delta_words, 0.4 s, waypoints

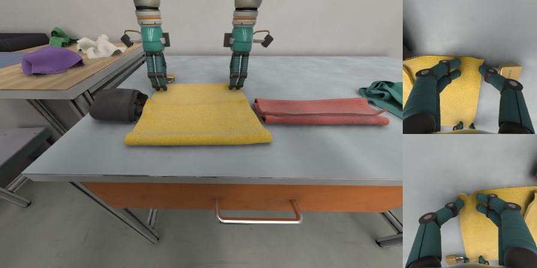R 107 178 439, -1 100 -3, 0 -3 -100, 21, tips 0 -19 144, 12 19 145, -12 19 145. L -127 177 436, 1 100 -3, -1 3 100, 32, tips 0 25 146, 12 -24 146, -12 -24 146. Base. Head 0 43. Camera 351, 0 68 73, 100 0 0

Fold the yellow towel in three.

R down 4 away 1 tipaway 0 close 21t500525489i500478493m500479493 L down 3 tipaway 0 close 16t500490500i500507501m500507501 B500500500 E500499
